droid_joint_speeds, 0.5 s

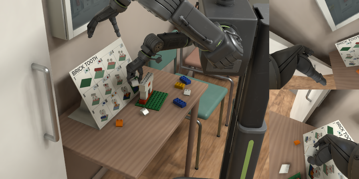R joints -3 43 -26 131 25 -67 20, 384 -166 182, 0 0 -100, 90 44 0, 17, tips 12 19 104, 13 59 105, 5 38 56, -8 35 49, -18 34 45. L joints 138 28 -115 117 90 -68 86, 471 53 518, 0 0 -100, -100 0 0, 81, tips 13 10 103, 18 -89 104, 3 -90 105, -11 -90 102, -24 -88 86. Torso joints 813. Base. Camera 258 1225 1058, 7 -83 -55, -100 -9 0

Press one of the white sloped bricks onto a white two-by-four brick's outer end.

[-0.50, -0.27, 0.35, 0.01, -0.69, -0.17, 0.73, 0.97, 0.000, 0.000, 0.000, 0.000, 0.000, 0.000, 0.000, 0.000, 0.000, 0.000, 0.000, 0.000, 0.000, 0.000, 0.000, 0.00, 0.00, 0.00, -0.01, 0.00, 0.00, 0.00, 0.00, 0.000, 0.000, 0.000, 0.000, 0.000, 0.000, 0.000, 0.000, 0.000, 0.000, 0.000, 0.000, 0.000, 0.000, 0.000, 0.000, 0.000, 0.000, 0.000]
